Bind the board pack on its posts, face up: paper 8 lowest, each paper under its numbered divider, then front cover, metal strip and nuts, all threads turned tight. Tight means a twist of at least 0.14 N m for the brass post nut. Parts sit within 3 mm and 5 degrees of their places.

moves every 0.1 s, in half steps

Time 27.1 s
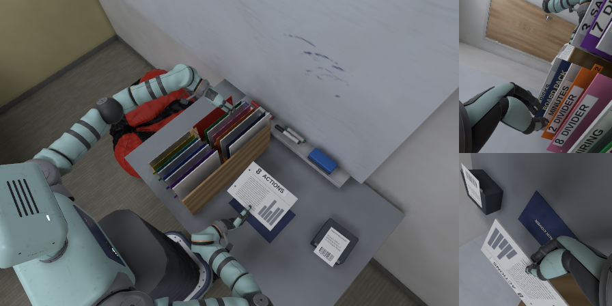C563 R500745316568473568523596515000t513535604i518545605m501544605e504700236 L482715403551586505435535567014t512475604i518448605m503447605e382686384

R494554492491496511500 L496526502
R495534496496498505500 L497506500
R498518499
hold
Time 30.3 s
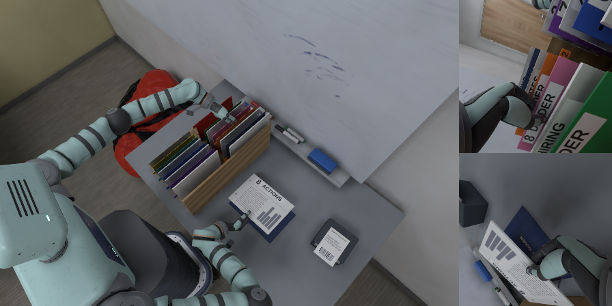C563 R499758315571494570516599493000t512534604i518545605m501545605e503702240 L484732401551586505435535567001t513469605i518456606m504455606e386694380

Rm503489495 Lt500494498i500504498m500502499
Lt501487495i499507496m500504497
Lt502483493i499508496m500505497
Li499508496m500505497
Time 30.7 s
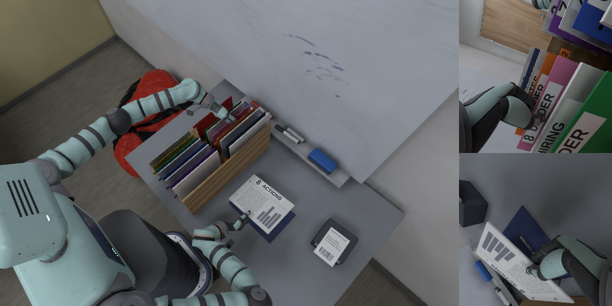C563 R499758315571494570515599493000t512534604i518544605m505545606e503702240 L484732402551586505435534567000t512467604i517457605m503455605e386694380

Li499509496m500507497
hold
Rt503530484i498480489
Lt503485494
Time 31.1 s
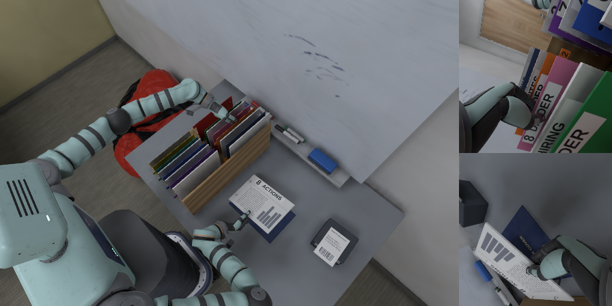C563 R499758315571494570515599493000t512534604i518544605m506546606e503702240 L484732402551586505435534567000t512467604i516457604m503455605e385694380

hold
hold
hold
R498496499504500501500t504531483m499489494 L498482496508500507500
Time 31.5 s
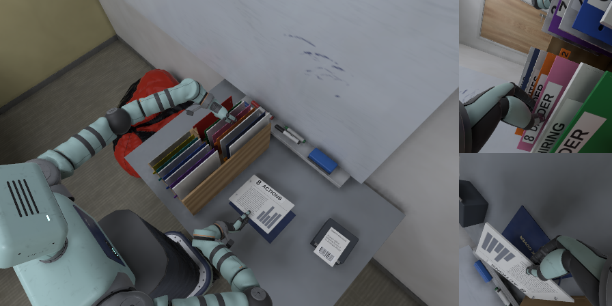C563 R499758315571494570515599493000t512534605i517544605m506545606e503702240 L484731402550586506434533568000t512467604i516457604m502455605e386694380

R498496499506500502500 L500462494515500513500
R500498497508500507500 L501438493523500520500
R500498497511500509500 L501418493527500527500e519418509
R500496497512500508500 L501402493524500524500e523408501
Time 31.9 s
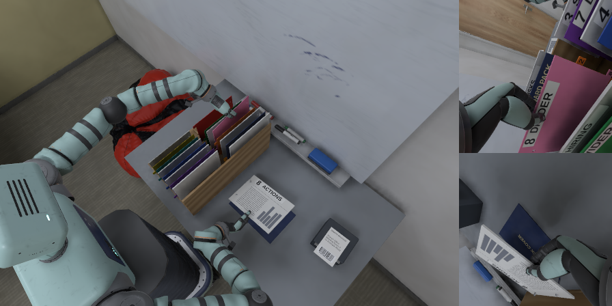C563 R500758315572493569510599500000t512534605i517544605m507545605e503702238 L484717401535591522431510572000t513467604i516457605m503457604e386682383

R500496497512500508500 L500390494518500519500
R498498496509500508500t505531483 L498386496511500512500
R500498497506500505500 L497390497
R498502499 L497412497
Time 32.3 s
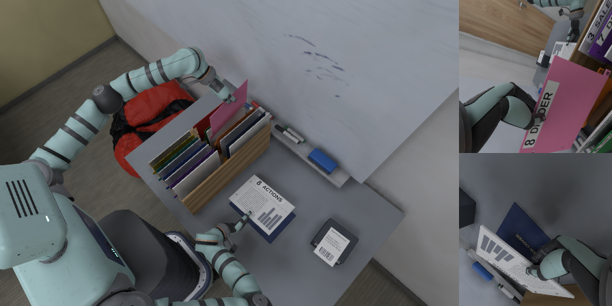C563 R500758314572492569505600506000t512534605i517544605m507545605e503701236 L484694401529592528430500572000t513467604i516457605m503457604e390665381

R497506500 L497438497
R498504499t506531483m497488494 L498466499
R498500499 Lt501485494m501504498
R500500500 L496496499
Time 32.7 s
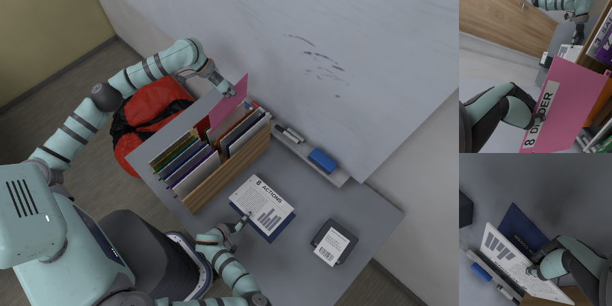C563 R500760314572492569505600506000t512534605i517544605m502545605e503702236 L484688401529592528431500572000t513467604i516457605m503457604e391661380

R499500502m501490495
hold
R496498499
R497500497
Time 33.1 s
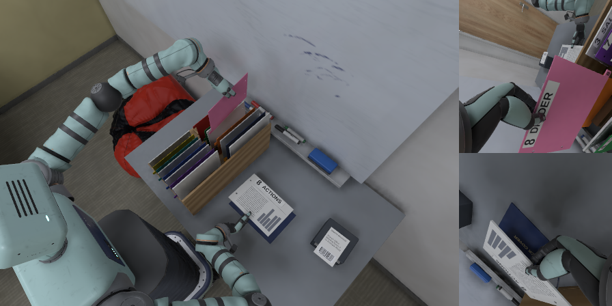C563 R500760315572492569505600506000t513533605i517544605m501544605e503702237 L484688401529592528430500572000t513467604i516457605m503457604e391661380

R498500496
R500500497
hold
R499498502 Lt500485494
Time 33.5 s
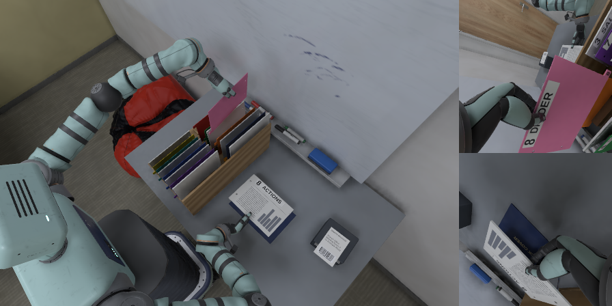C563 R500761314572492569505600506000t513533605i517544605m501544605e503703236 L484688401529592528430500572000t513467604i516457605m503457604e391661380

R499500502
hold
R496498499
hold
